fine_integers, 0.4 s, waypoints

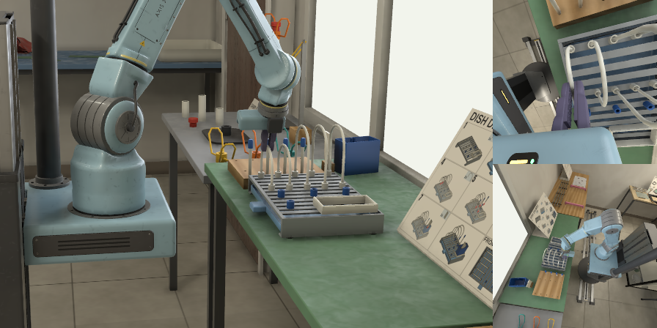R 435 165 109, 1 33 -94, 100 -2 0, 5. Base. Camera -33 -1624 538, 22 94 -25, 98 -22 2
43531,16546,10922,-20597,-20163,-3517,475,0,0,0

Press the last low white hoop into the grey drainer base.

43582,16623,10622,-20602,-20166,-3503,1974,1,-5,1
